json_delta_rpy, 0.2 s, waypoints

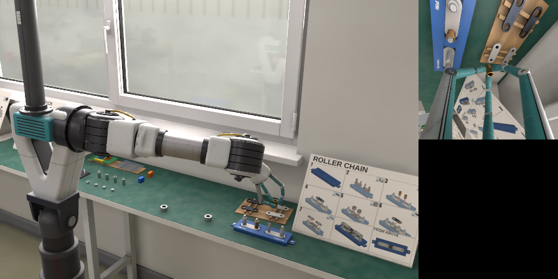R 568 -552 92, 39 -32 -87, 88 -14 45, 12, tips 0 -12 199, 13 7 199, -9 6 199. Base. Camera -847 -948 893, 84 41 -35, 44 -90 1

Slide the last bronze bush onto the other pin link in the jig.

{"arm": {"position": {"x": -86.3, "y": -5.5, "z": -4.8}, "rotation": {"roll": 3.4, "pitch": 6.2, "yaw": -7.2}, "grip": 0.01, "thumb": {"thumb_x": 0.0, "thumb_y": 4.7, "thumb_z": -1.4}, "index": {"index_x": -9.3, "index_y": -5.5, "index_z": -3.8}, "middle": {"middle_x": 6.7, "middle_y": -2.4, "middle_z": -2.5}}, "base": {"forward": 0.9, "left": -0.3, "turn_left": 0.0}}
